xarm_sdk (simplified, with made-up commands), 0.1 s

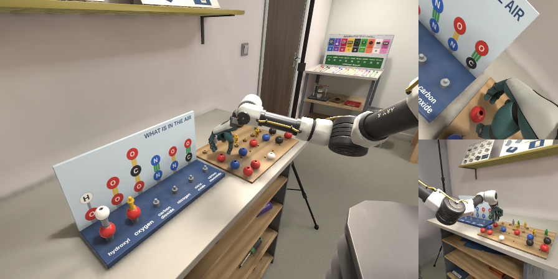R 489 -526 66, 0 0 -100, 98 -18 0, 47, tips 15 16 125, 24 78 126, 6 78 125, -10 40 66, -22 39 59. Base. Camera 280 228 520, 29 -84 -46, -95 -32 -2
arm.set_servo_cartesian([489.3, -525.7, 66.4, -179.8, 0.0, 79.8])
arm.set_gripper_position(420)
arm.move_thumb(14.6, 15.5, 124.5)
arm.move_index(23.8, 77.9, 125.6)
arm.move_middle(5.8, 78.1, 125.3)
arm.move_ring(-9.6, 40.0, 65.7)
arm.move_little(-21.5, 39.5, 59.1)
base.move(0.0, 0.0, 0.0)

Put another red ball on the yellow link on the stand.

arm.set_servo_cartesian([489.3, -525.6, 44.5, -179.8, 0.0, 79.8])
arm.move_thumb(14.7, 15.2, 124.0)
arm.move_index(24.3, 77.9, 125.1)
arm.move_middle(5.7, 78.6, 124.8)
arm.move_ring(-9.7, 39.9, 65.7)
arm.move_little(-21.4, 39.5, 58.9)
base.move(0.1, 0.0, 0.0)
